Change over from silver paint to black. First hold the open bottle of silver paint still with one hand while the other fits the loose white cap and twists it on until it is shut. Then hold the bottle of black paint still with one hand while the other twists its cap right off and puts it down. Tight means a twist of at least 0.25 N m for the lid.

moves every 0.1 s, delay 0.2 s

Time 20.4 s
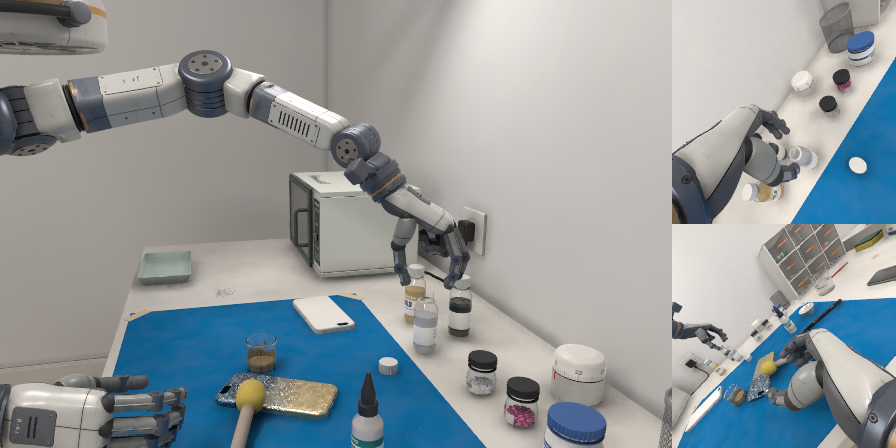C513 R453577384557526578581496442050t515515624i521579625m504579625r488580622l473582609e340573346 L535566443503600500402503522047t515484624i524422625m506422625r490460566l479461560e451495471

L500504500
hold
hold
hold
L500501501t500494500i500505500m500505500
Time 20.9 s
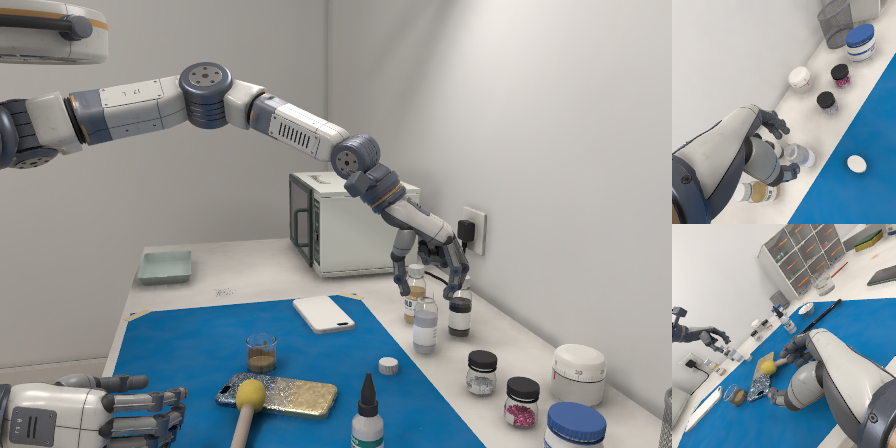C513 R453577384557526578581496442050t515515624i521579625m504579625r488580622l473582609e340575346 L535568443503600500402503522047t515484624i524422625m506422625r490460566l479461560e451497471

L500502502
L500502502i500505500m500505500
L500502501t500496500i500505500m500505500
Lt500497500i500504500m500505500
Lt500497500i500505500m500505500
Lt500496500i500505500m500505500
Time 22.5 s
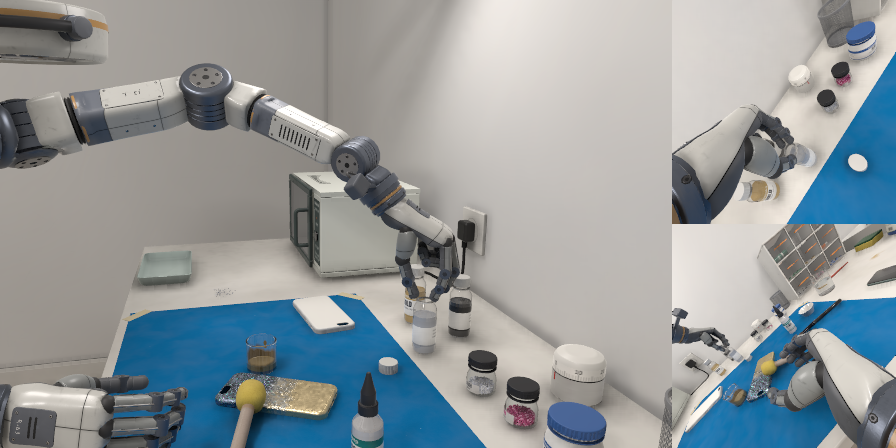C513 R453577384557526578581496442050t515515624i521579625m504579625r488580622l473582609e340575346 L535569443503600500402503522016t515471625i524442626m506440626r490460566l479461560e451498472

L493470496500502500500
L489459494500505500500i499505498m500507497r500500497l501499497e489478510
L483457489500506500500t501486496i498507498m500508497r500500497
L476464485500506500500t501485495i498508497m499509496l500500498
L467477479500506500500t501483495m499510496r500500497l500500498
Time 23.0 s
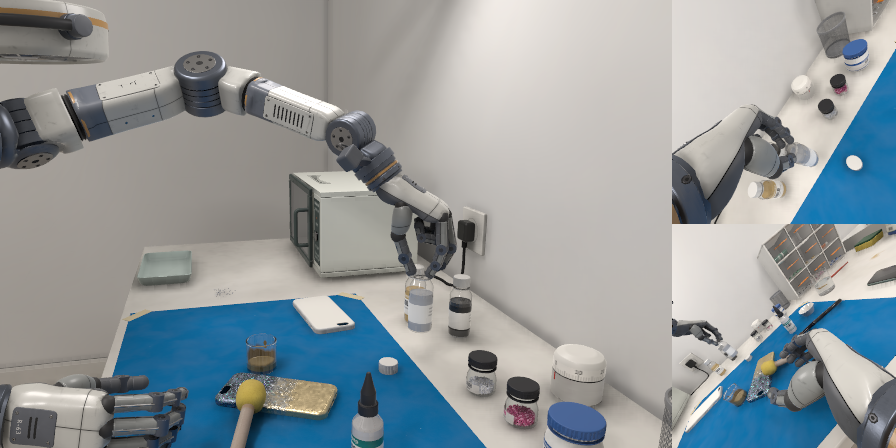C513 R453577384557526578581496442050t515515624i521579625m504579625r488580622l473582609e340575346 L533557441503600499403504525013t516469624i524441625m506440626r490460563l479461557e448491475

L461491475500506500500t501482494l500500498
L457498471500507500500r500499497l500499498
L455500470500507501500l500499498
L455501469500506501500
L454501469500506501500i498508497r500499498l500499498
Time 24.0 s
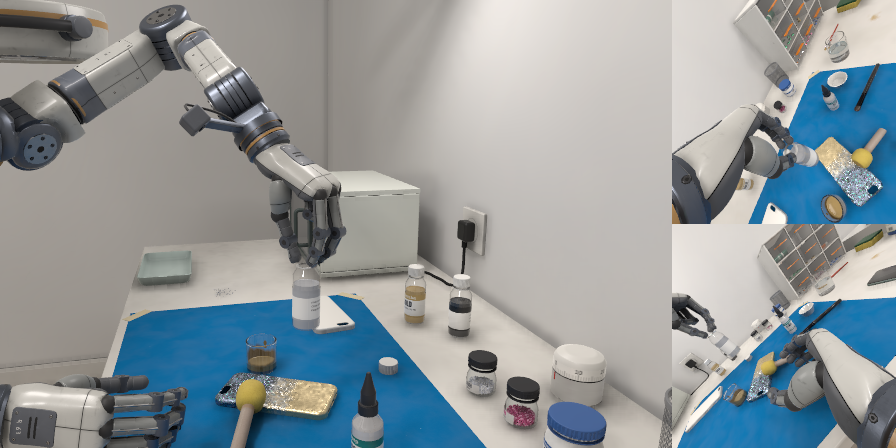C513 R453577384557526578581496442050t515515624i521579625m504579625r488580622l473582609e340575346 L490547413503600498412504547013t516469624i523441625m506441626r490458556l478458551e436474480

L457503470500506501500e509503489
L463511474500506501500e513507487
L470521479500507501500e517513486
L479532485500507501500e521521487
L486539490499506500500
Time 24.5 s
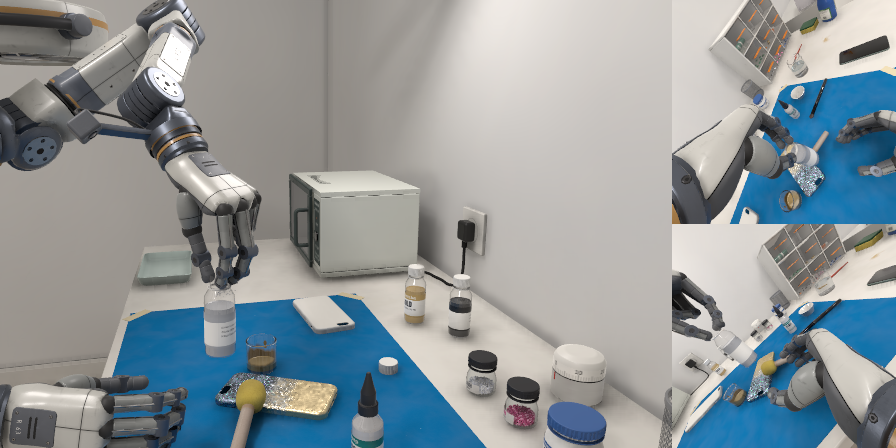C513 R453577384557526578581496442050t515515624i521579625m504579625r488580622l473582609e340575346 L466549397503600498418504557013t516469624i523441625m506441626r490457555l478458551e438472474

L490537493499506500500
L493530495500506500500
L497520497500504500500t500483495i499509497
L499510499
L500504500
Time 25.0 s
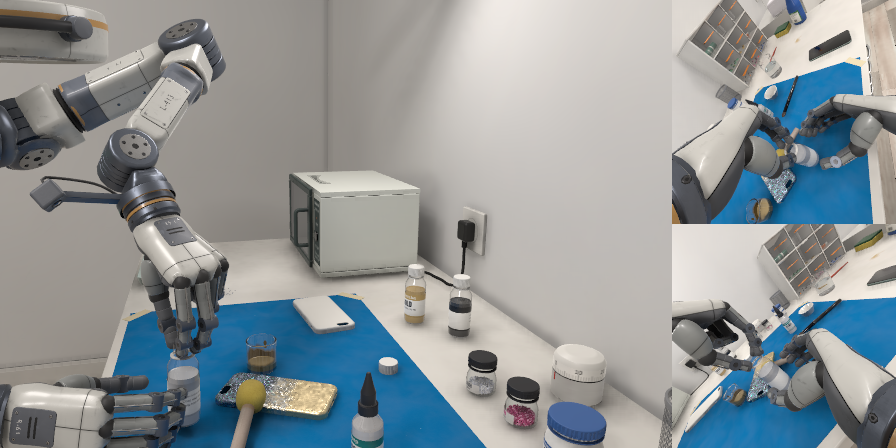C513 R453577384557526578581496442050t515515624i521579625m504579625r488580622l473582609e340575346 L458568391503600498426503567013t516469624i523441625m506441626r490457555l478458551e448484466

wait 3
Lt500491497i499504498m500504498
Lt500499500i500501500m500501500
Lt500502500i500498500m500498500
Lt500504500i500495500m500495500
L500501501t500509500i501488500m500487500r500501502l500501501
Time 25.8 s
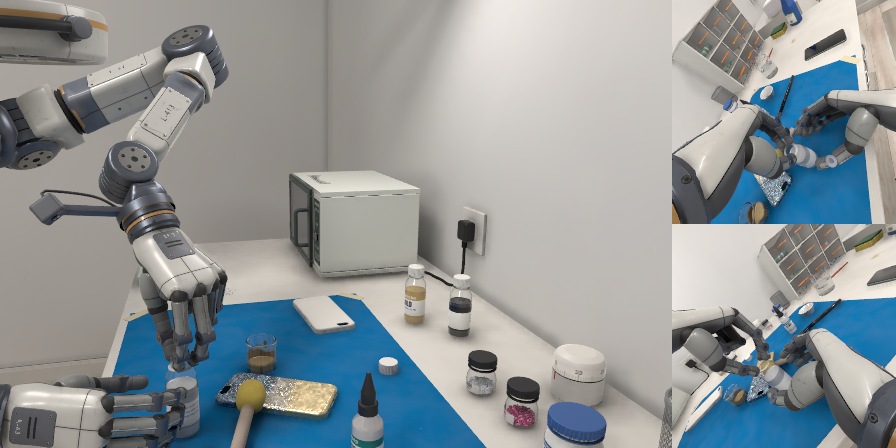C513 R453577384557526578581496442050t515515624i521579625m504579625r488580622l473582609e340575346 L458569391503600497426504568014t516471624i524441625m506441625r490457555l478458551e449484465

Lt500516500i500480500m500481500r501504503l501502505
Lt499511500i500485500m500486500r500501505l500501504
Lt499505500i499492500r500501504l501502504
Lr500500506l501501504
Lr500501505l501501504
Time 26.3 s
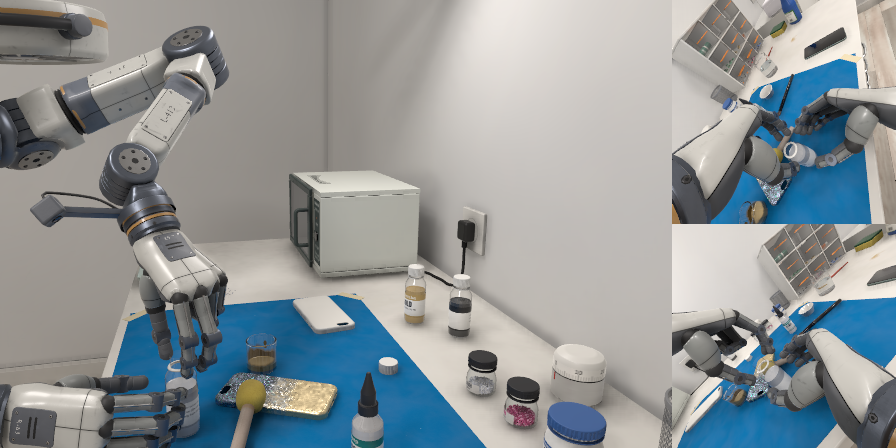C513 R453577384557526578581496442050t515515624i521579625m504579625r488580622l473582609e340575346 L458569391503600498426503568047t515485625i524422625m506423625r490459560l478460555e449484465

Lr500500504
Lr500500502
L500496500l500500501
L500491500
L502483504500499500500
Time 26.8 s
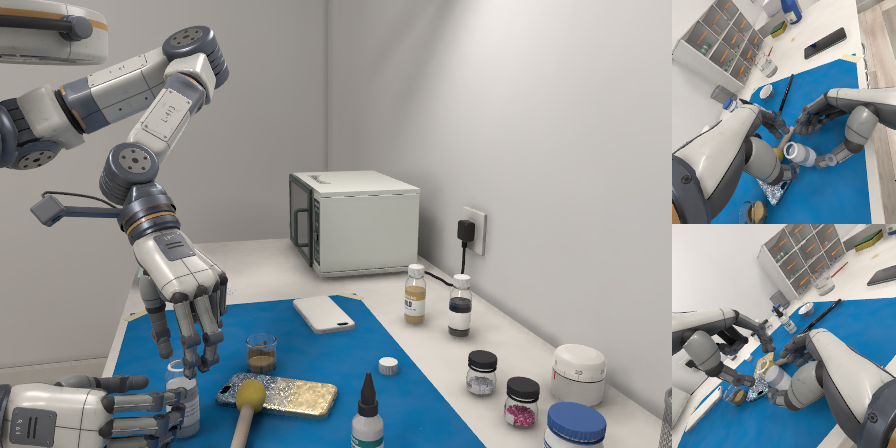C513 R453577384557526578581496442050t515515624i521579625m504579625r488580622l473582609e340575346 L458569391503600498426503567047t515484625i523422625m506422625r490460565l479461559e449484466

L507473511500496500500
L514468520500493500500
L520470530500493500500
L525477537500493500500
L528485542500493500500
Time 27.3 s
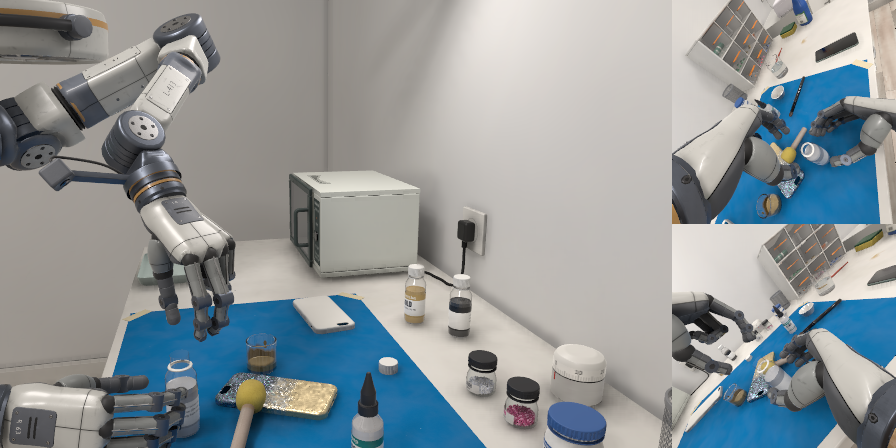C513 R453577384557526578581496442050t515515624i521579625m504579625r488580622l473582609e340575346 L461558396503600498423504563047t515484625i523422625m506422625r490460566l478461560e443479473

L524492537501493500500
L518495528501493500500
L511498516501495500500
L505499507
L501500502500499500500
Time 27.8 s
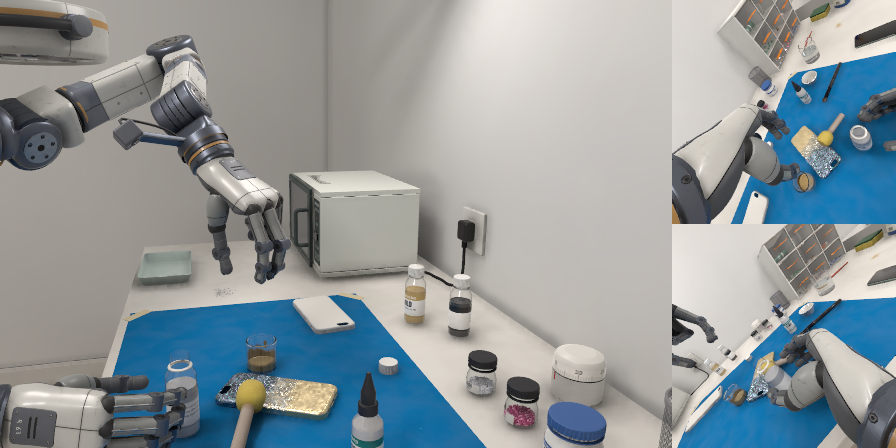C513 R453577384557526578581496442050t515515624i521579625m504579625r488580622l473582609e340575346 L474550415503600498415504552047t515484625i523422625m506422625r490460566l478461560e433485493

L500500500
hold
L501500500
L503499502500499499500
L508497507500497499500
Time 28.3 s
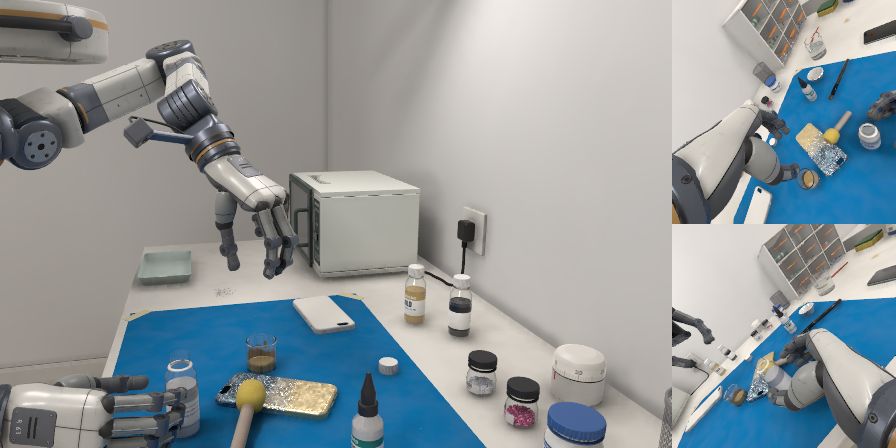C513 R453577384557526578581496442050t515515624i521579625m504579625r488580622l473582609e340575346 L475550416503600498414504551047t515484625i523422625m506422625r490460566l478461560e433486493

L514495512499494498500
L518494517498492497500
L522493522498491496500
L525493526498489496500
L527494530498488497500e492516513
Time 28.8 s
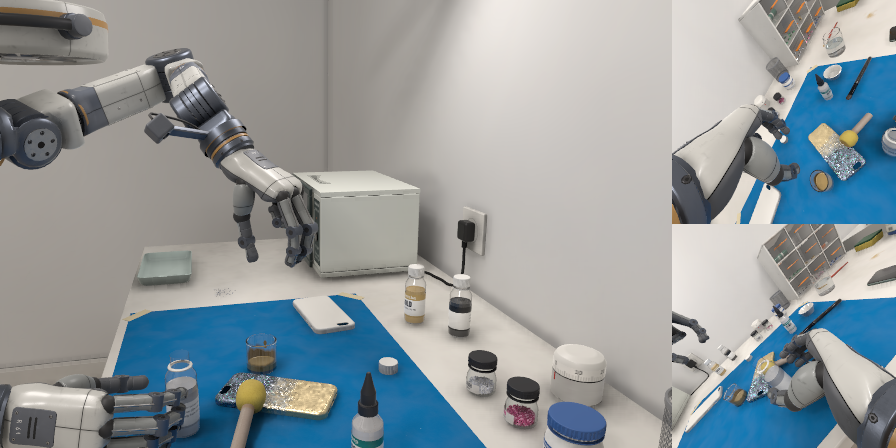C513 R453577384557526578581496442050t515515624i521579625m504579625r488580622l473582609e340575346 L483548423508600496409509541047t515484625i523422625m506422625r490460566l478461560e431490498

L526497532497487497500e492518512
L526500534496486498500e493522511
L525504533496486499500e496529509
L523508530497487500500e499532506
L520513525497489501500e502530502
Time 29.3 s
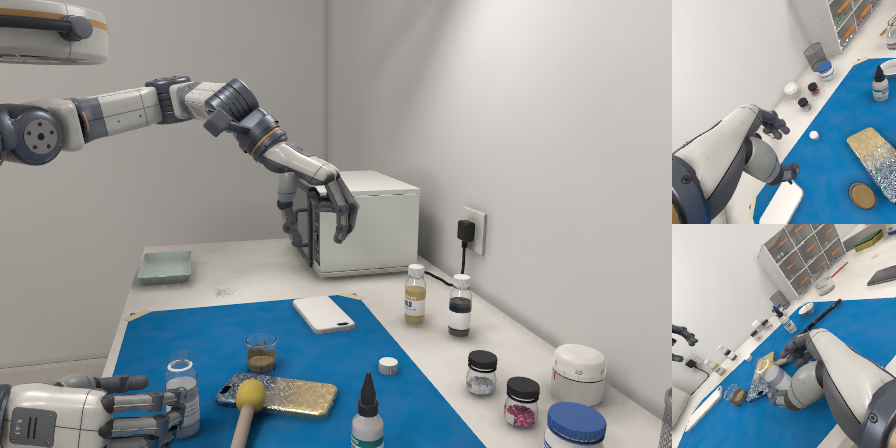C513 R453577384557526578581496442050t515515624i521579625m504579625r488580622l473582609e340575346 L498547440513599492402514517047t515484625i523422625m506422625r490460566l478461560e427503504

L518516519497490502500e505531498
L516518512498492503500e509530493
L516519503499494504500e513528488
L515520495499496504500e515528484
L513517488500497503500e516524481
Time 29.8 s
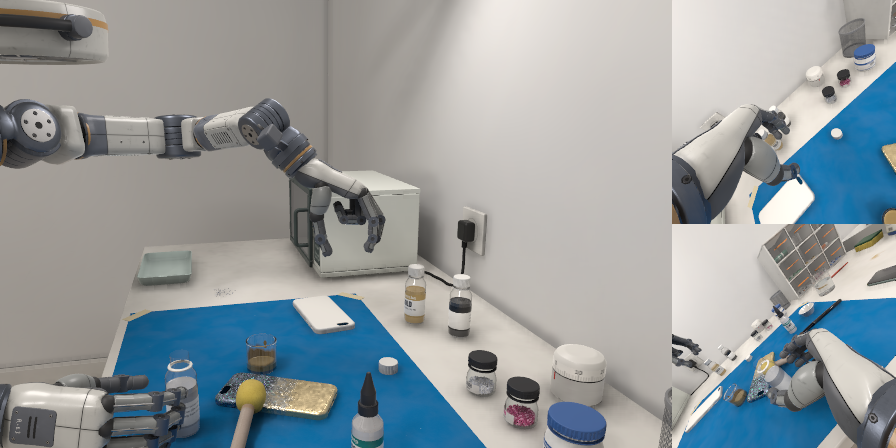C513 R453577384557526578581496442050t515515624i521579625m504579625r488580622l473582609e340575346 L508556448509599490400509500047t515484625i523422625m506422625r490460566l478461560e431519502

L512514483501499503500e517519479
L511511479502501503500e518513478
L510507477503502502500e518509477
L509503477503502501500e516507478
L508501477503502501500e515504478
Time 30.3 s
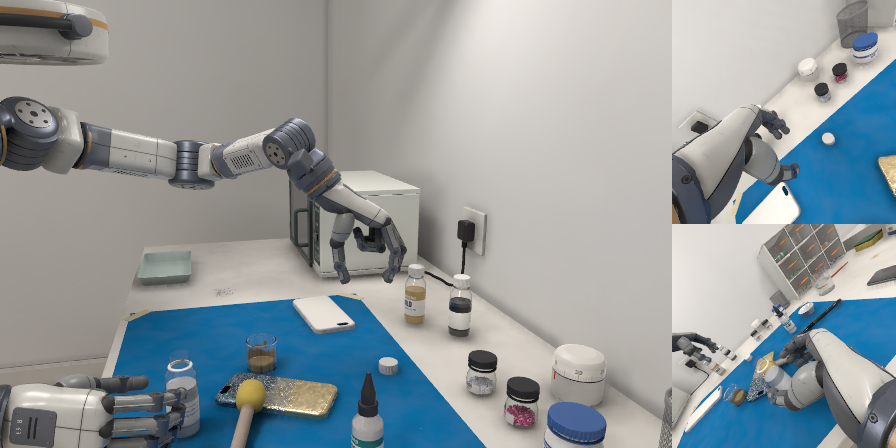C513 R453577384557526578581496442050t515515624i521579625m504579625r488580622l473582609e340575346 L514563438503600492400503499047t515484625i523422625m506422625r490460566l478461560e440529490

L507499479503502500500e513500481
L505497482503502499500e511498484
L504496485503502499500
L503497489503501499500
L502498493502501500500
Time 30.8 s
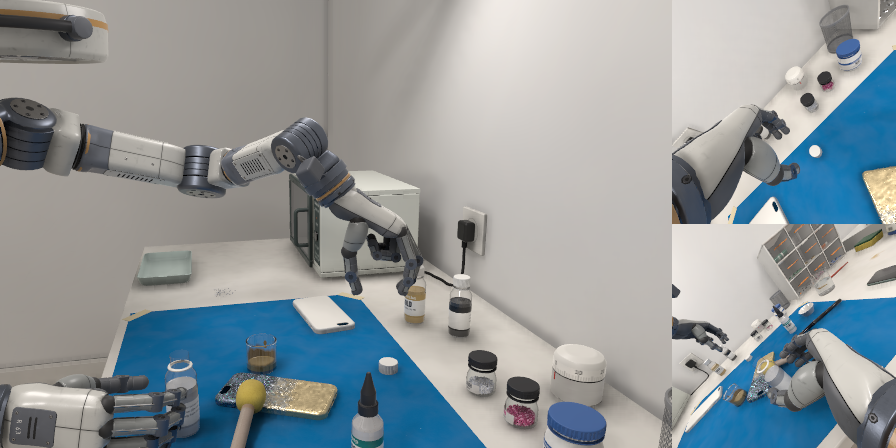C513 R453577384557526578581496442050t515515624i521579625m504579625r488580622l473582609e340575346 L517562428503600498400503503047t515484625i523422625m506422625r490460566l478461560e446529480

hold
hold
L500501500500499500500
L501506500500492500500
L502513500500485500500
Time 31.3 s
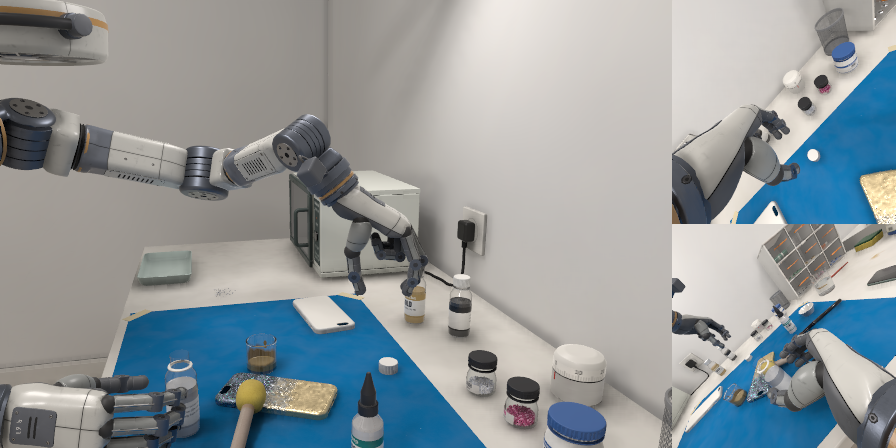C513 R453577384557526578581496442050t515515624i521579625m504579625r488580622l473582609e340575346 L518562426503600500400503504047t515484625i523422625m506422625r490460566l478461560e447529478

L503524501500481500500
L504533502500481500500
L504536501500481500500
L503532500500481500500
L501524500500481499500e503507483
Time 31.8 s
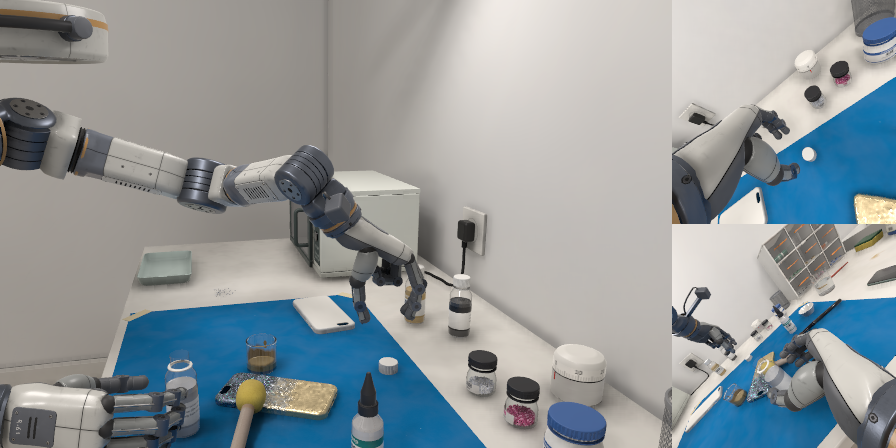C513 R453577384557526578581496442050t515515624i521579625m504579625r488580622l473582609e340575346 L519575426503600501404503472047t515484625i523422625m506422625r490460566l478461560e448535470

L500515500500482499500
L501506500500489500500
L500501500
hold
hold
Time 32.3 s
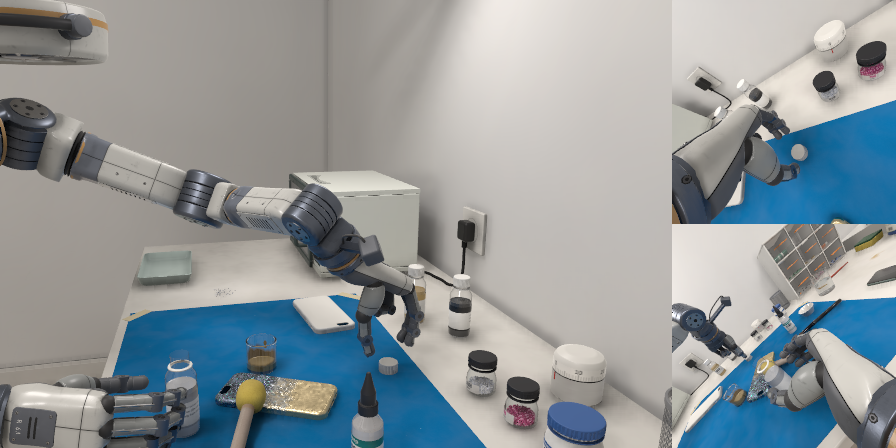C513 R453577384557526578581496442050t515515624i521579625m504579625r488580622l473582609e340575346 L520582426503600502414503449047t515484625i523422625m506422625r490460566l478461560e450538464

R505502506t500505500i500495500m500496500r500495500l500495500 L501504496t500495500i500505500m501505500
R510504511e509506518 L501507493
R511504513t500505500i500495500m500496500r500495500e509506522 L501512494t500495500i500505500m500505500
R509502510t500504500i500495500m500496500r500495500l500495500e507504517 L501515498t500495500i500505500m500505500
R505501506i500496500m500496500r500495500l500495500 L500513500t500495500i500505500m500505500
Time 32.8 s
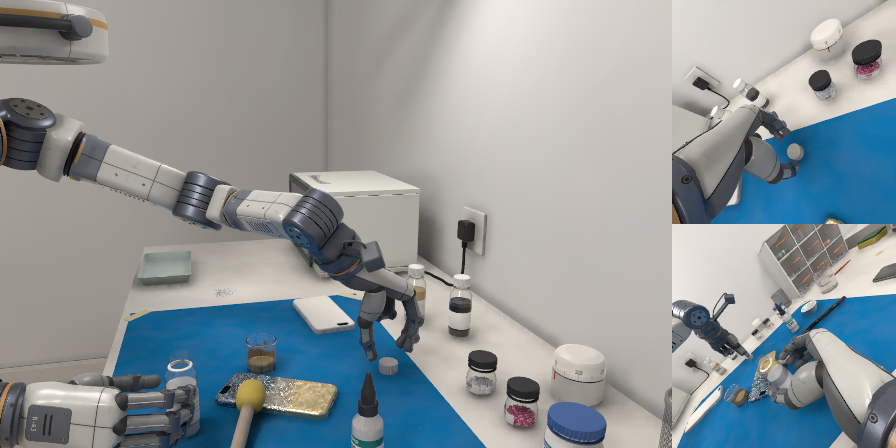C513 R456578388557526578581496442041t515519624i521575625m504575625r488575622l472577609e343577352 L520585424503600502414503450038t515480625i523427625m507427625r490460566l478461560e450539462

Rt499503500i500496500m500496500r500495500l500495500 L500508500t500495500i500505500m500505500
Rt499503500i500496500m500496500r500495500l500495500 Lt500495500i500505500m500505500
Ri500496500m500496500r500495500l500495500 L500501500t500495500i500505500m500505500
Rt500500501i500501500m500496500r500495500l500495500 Lt500495500i500505500m500505500
Rt500499500i500501500m500496500r500494500l500495500 Lt500499500i500505500m500501500
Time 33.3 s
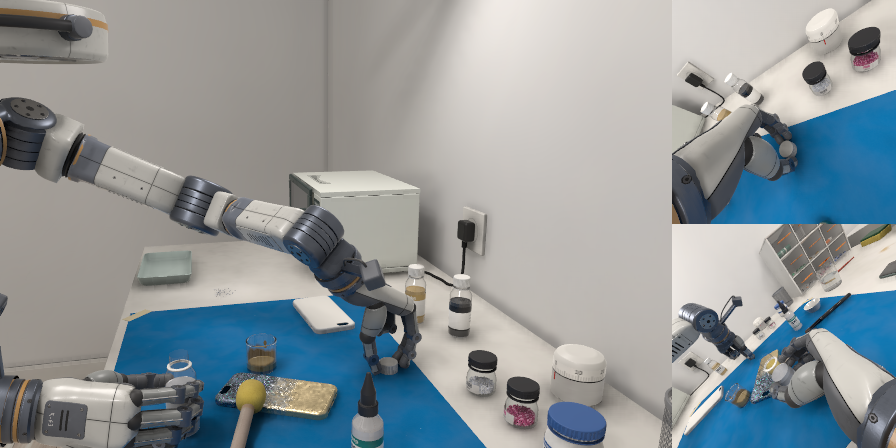C513 R458578390557526578581496442032t515522624i521569625m504569625r488568622l472569609e344577354 L520589424503600502414503450024t515473625i523434625m506434625r490460566l478461560e449540461

R500501500t501507499i500497499m500500499r500499500l500498500 Li500505500
Rt502521495i500489498m500498499r500498499 Lt500492498i500502499m500504499
Rt502532490i499484496m500495498r500499499 Lt502480494i499506498m499509497r500500498l501499498
Rt502532489i499483495m500492498r500495498 Lt502478493i499507497m499510496r500500497
Ri499481494m500490497l500499500 Lt502477492i498510496m499511495l501499497
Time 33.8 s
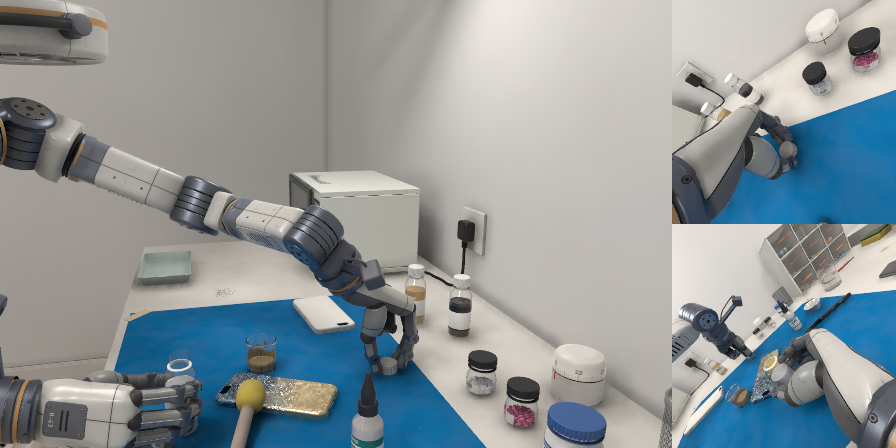C513 R458579390557526578581496442028t516525624i521569625m504568625r487566622l472566609e344577354 L520589424503600502414503450020t515471625i524437625m506436626r490460565l479461559e449540461

Rt501529489 Lt502477492i498511496m500512495r500500497
R500501500 L500499500r500500497l500500498
R500501500499500499500m501491497 L498495499m500512495l500500498
R499501500 L495488497500499500500r500500497l500500498
R499501501498500499500t500529489 L487478493500494500500
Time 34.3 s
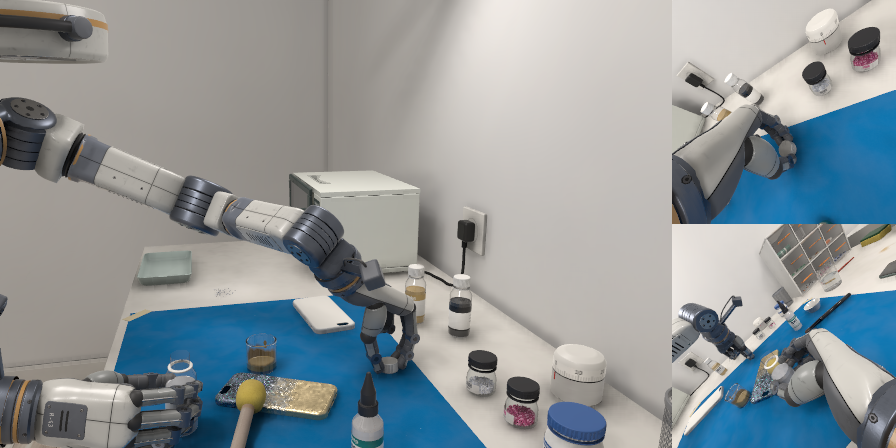C513 R458579390557526578581495442027t517526624i521569625m504568625r487565622l472565609e344577354 L520588424503600502414503450018t515470624i524438625m506436625r490460561l479460555e449540461

R499501501498500498500 L478470489500489500500r500499497l500499498
R499501501498500498500 L469469484500487500500t502476491m500513494l500499498
R499501501498500499500 L465472482500487500500t502473490i498513496m500514494r500499498l500499498
R499501501499500499500t499529489 L468481483500489500500t503470488i498514495m500516493r500499498l500499498e504496489
R500501500 L474488485500492501500t503469487i497515495e508482495
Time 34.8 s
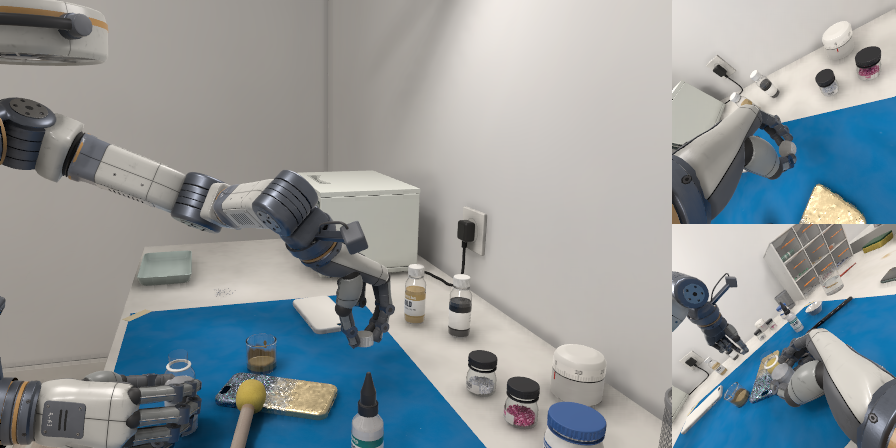C513 R457579390558526577581491442027t517526624i521569625m504568625r487565622l472565609e344577354 L509575419503600502423504437018t515470624i524438625m506436625r490459558l478459553e450539460

L477491487500493501500r499499499e512465500
L475491488500492501500r499498499e513456499
Rt498529489 L469491485500491501500e511453493
L464489483500489501500e508453486
Re500500500 L460486480499487501500e505455478
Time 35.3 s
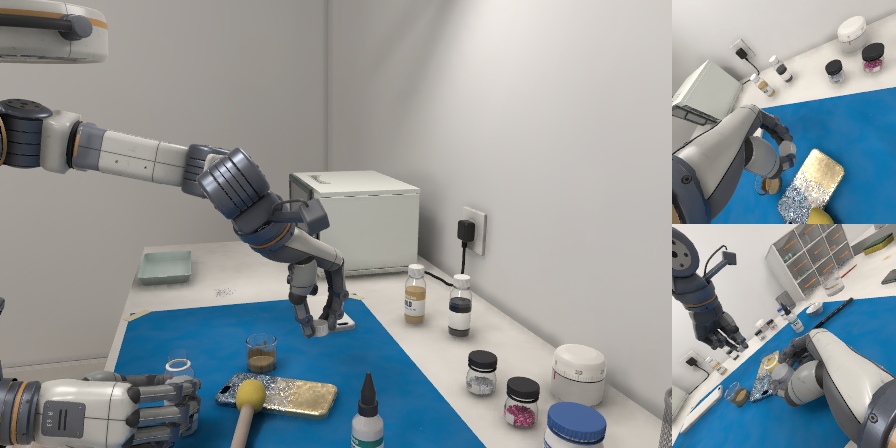C513 R457579390558526577581490442027t516526624i521569625m504568625r487565622l472565609e344577354 L494569411503600503433504426017t515469624i523438625m506436625r490457556l478458551e455526457

L457485478499487501500e501459472
L457486478500487501500e498466469
L457488478500486501500e495471468
L460494479500486501500e493477468
L464500481500487501500e492482470
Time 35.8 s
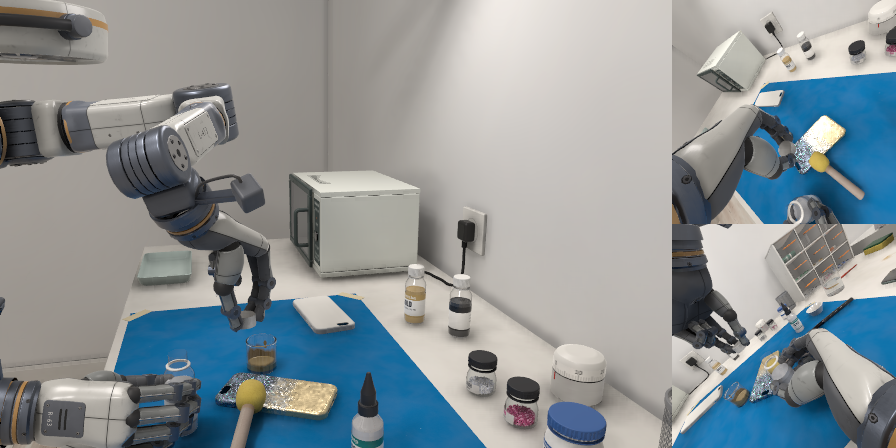C513 R457579390558526577581490442027t516526624i521568625m504568625r487565622l472565609e344577354 L472562401503600503452504412017t515469624i523438625m506436625r490457556l478458551e456504445

Rt497529489r501495499 L471503484500487502500e486469469
L480504489500487502500t503472489i498513495e476453468
L492501495499491500500t503469487i498514494m499517492e479464478
L499500498499496500500e491486493
Lt502474491i498511496m499514494
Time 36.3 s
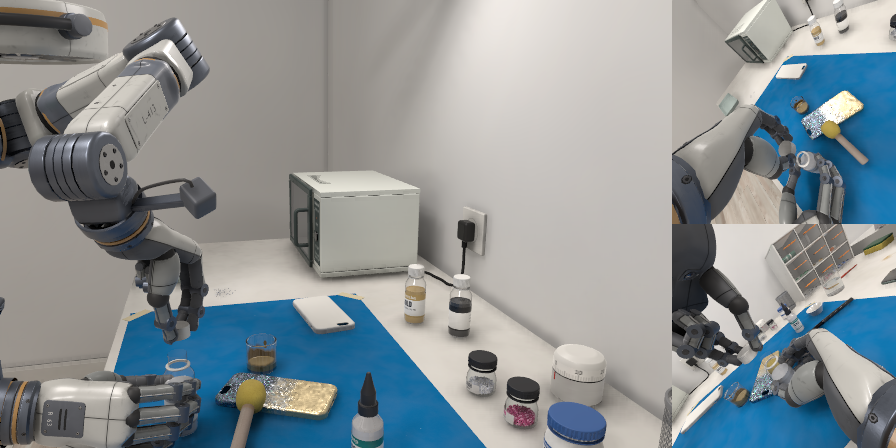C513 R457579390558526577581490442027t515526624i521568625m504568625r487565622l472565609e344578354 L456562394502600504476504403017t515470624i523439625m506436625r490457556l478458551e447484426

L500500500t502478492i498509497m499512494
L500500500
L502503495m500512495
L503507489
L503507490
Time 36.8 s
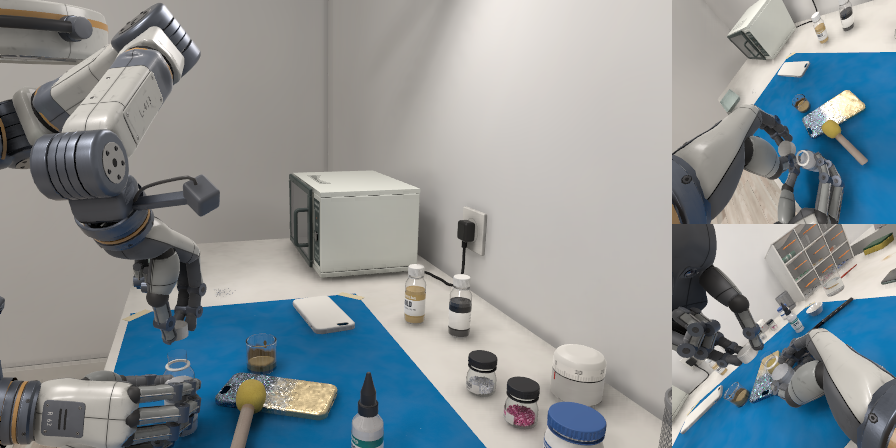C513 R457579390558526577581490442027t515526624i521568625m504568625r487565622l472565609e344577354 L457562393501600503477503403018t515470624i523438625m506436625r490457556l478458551e447484425

L501505496
hold
hold
hold
L501500500
L502501499
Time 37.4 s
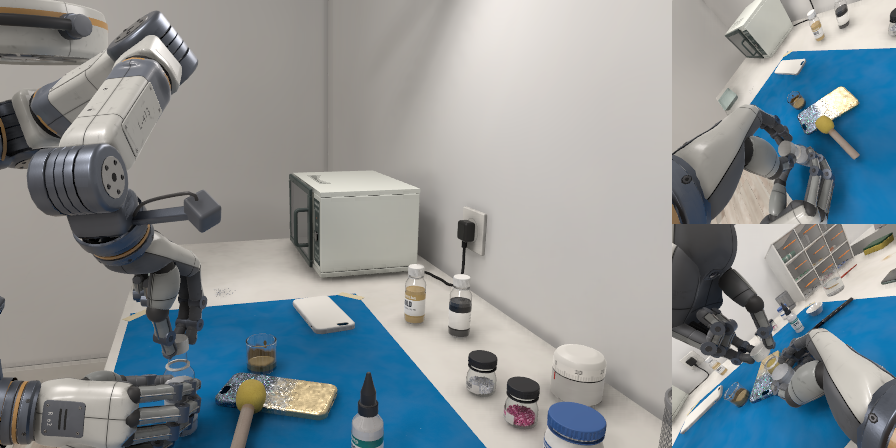C513 R457579390558526577581490442027t515526624i521568625m504568625r487565622l472565609e344577354 L457564390501600503476503403018t515470624i523438625m506435625r490457556l478458551e446486423

L501504499t501478493i499510497m499513495
L500506500
L500506500
L500507500t501476492
Rt497529490i500481494 Lt502472489i498511496m500514494
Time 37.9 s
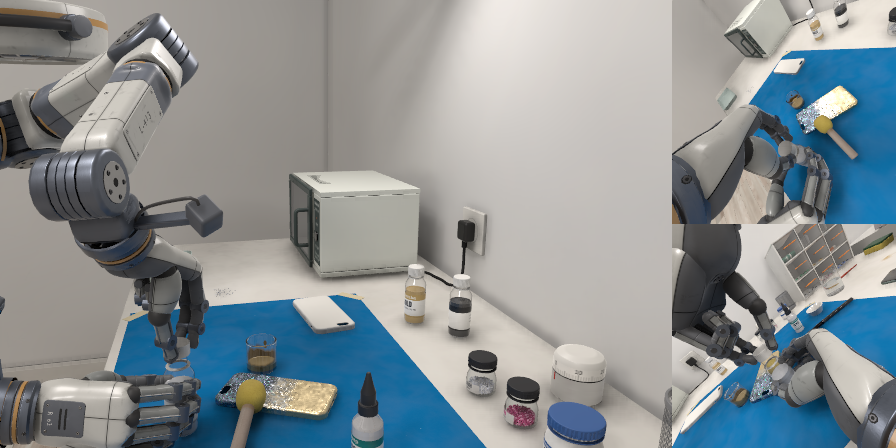C513 R457579390558526577581490442027t515526624i521568625m504568625r487565622l472565609e344577354 L458566390501600503476503403018t515470624i524439625m506436625r490457556l478458551e447487422

Lt502469488i498512496m500515494
Lt503469487i498513495
Lm500517492
L501500500500504500500
L500500500500523499500
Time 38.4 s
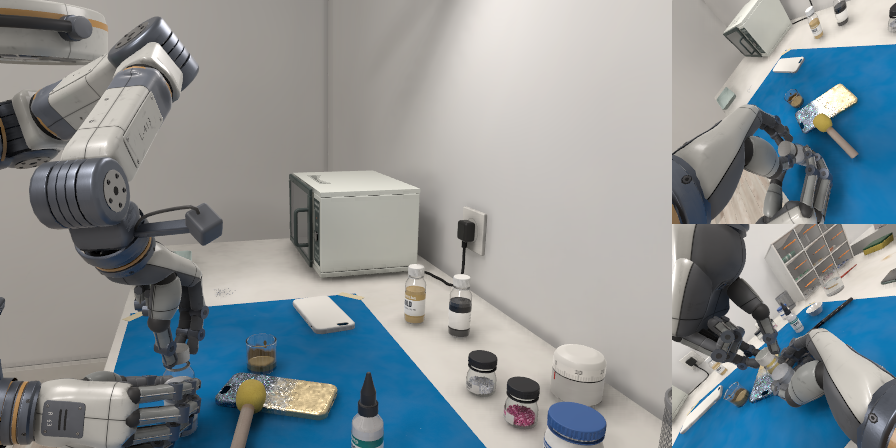C513 R457579390558526577581490442027t515525624i521568625m504568625r487565622l472565609e344577354 L457567390500600503476503403017t514469624i524439625m506436625r490457556l478458551e447488422

L500500500500543499500e503493515
L500500499500552500500
L501500499500553500500
L500501500500554499500e507495534
L500501500500554499500
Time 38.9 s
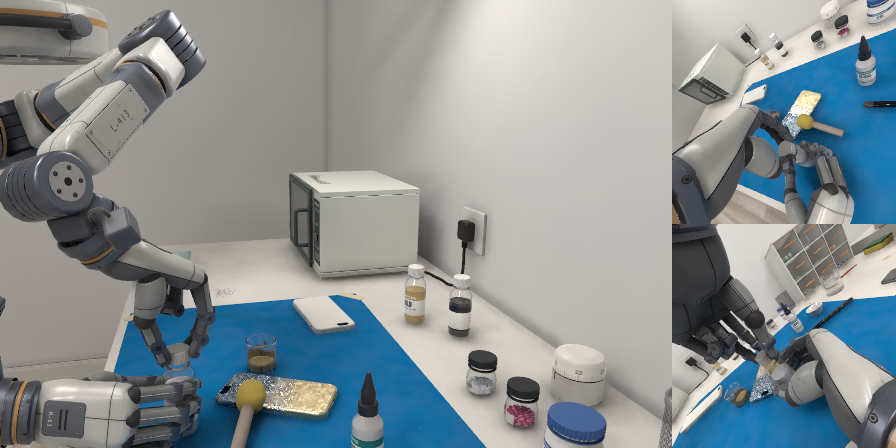C513 R457579390558526577581490442027t515525624i521568625m504568625r487565622l472565609e344578354 L457567390502600502417503444017t514470624i524440624m506436625r490457556l478458551e448484431

L500500500500554499500e509508552
L500501501500553499500e510523564
L501501501500554500500e504530571
L502501502500554499500
L502501501500548499500
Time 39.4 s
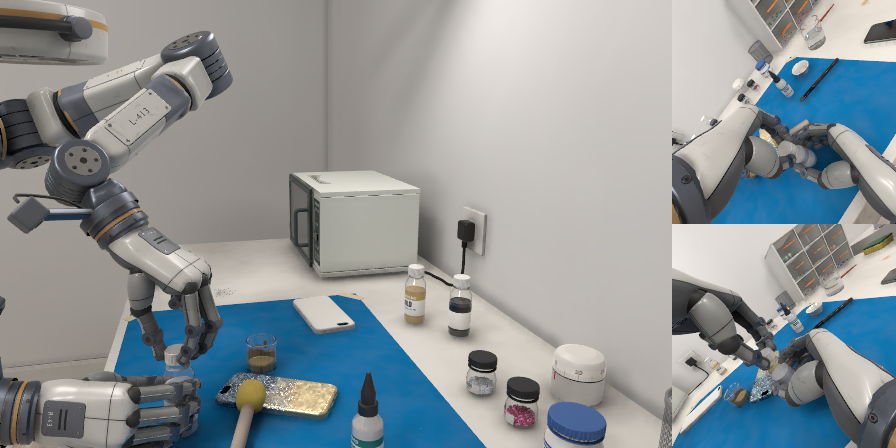C513 R457579390558526577581490442027t515525624i521568625m504568625r487565622l472565609e344578354 L456568390503600499405503531017t515470624i524440624m506436625r490457556l478458551e452488453

L502501501500542500500
L502501501500538500500e490495520
L502501501499530500500
L502501500499523500500
L503500500500521500500
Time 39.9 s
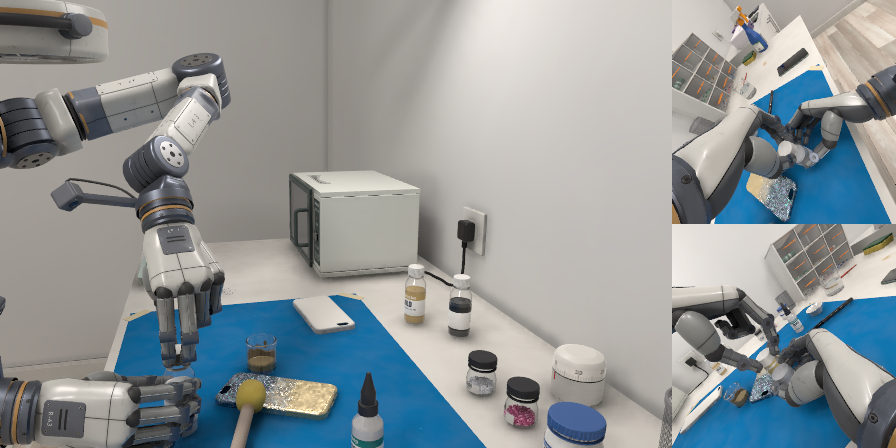C513 R457579390558526577581490442027t514525624i521568625m504568625r487565622l472565609e344577354 L456568391501600497463503593017t515470624i524440624m506436625r490457556l478458551e447492477

L503500500500521500500e500502502
L503501500500521500500e503519507
L503501501500524500500
L502500501500527500500
L502500501500527500500
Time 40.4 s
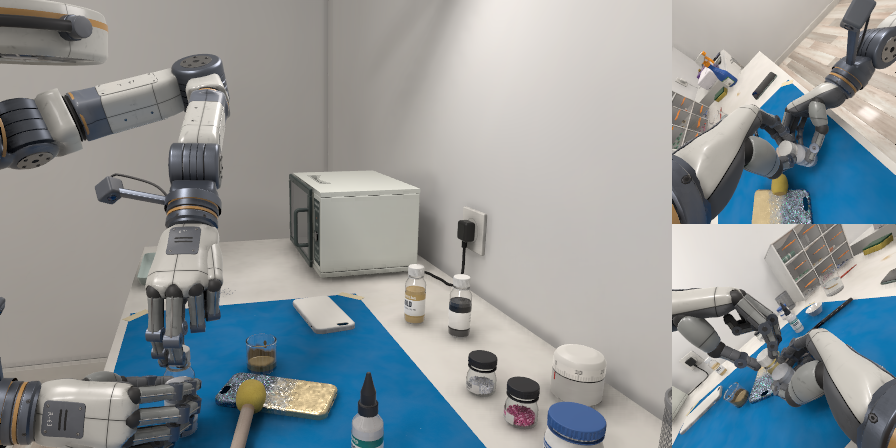C513 R457579390558527577581490442027t515525624i521568625m504568625r487565622l472565609e344577354 L456568391500600497498503600017t516470624i524439625m506436625r490457556l478458551e447493478

L502501501500531500500
L502500500500540501500
L502500500500548501500
L502500500500552500500e514509457
L502500500500554500500
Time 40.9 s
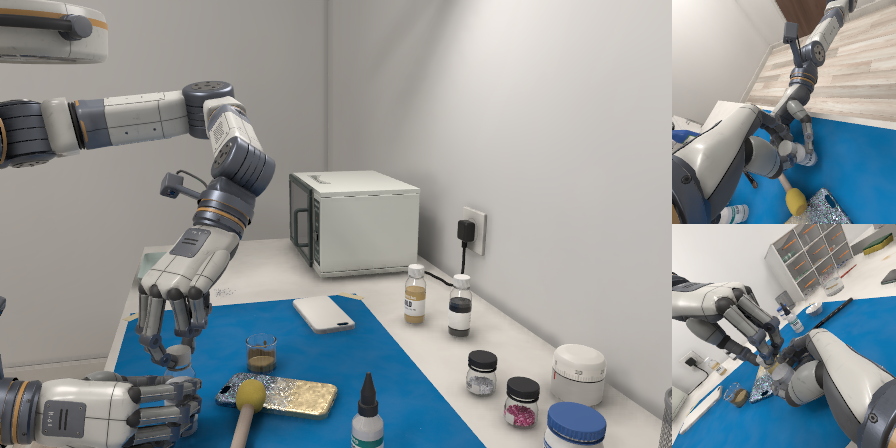C513 R457579390558527577581490442027t515525624i521568625m504568625r487565622l472565609e344577354 L457568391498600498557503582017t516469624i524439625m506436625r490457556l478458551e452503473

L502500499501554500500
L502500499501555500500e503503445
L501500499501555500500
L501500499501555500500e495499451
L501500499501555500500t498471488i497515495
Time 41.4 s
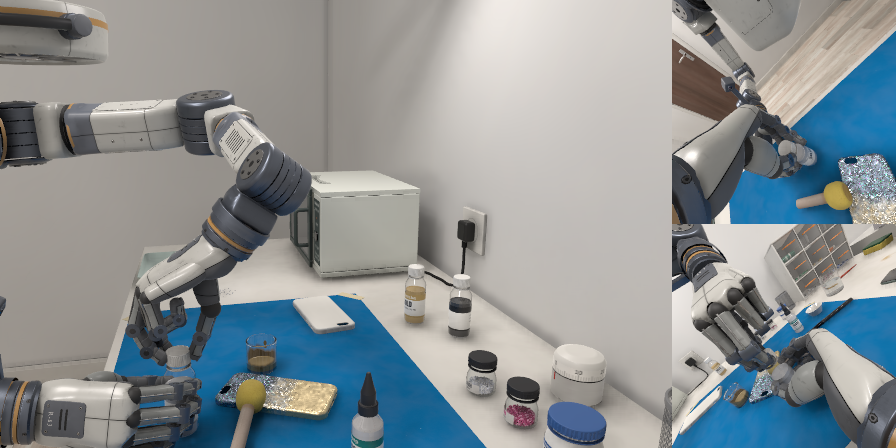C513 R457579390558527577581490442027t515525624i521568625m504568625r487565622l472565609e344577354 L457568391497600500599503486017t519469624i524438625m506436625r490457556l478458551e456507442

L501500500502550500500t494471488
L501500500502530500500t491472488i497517494
L502500501501511499500t488472488i497519493
hold
Lt486472488
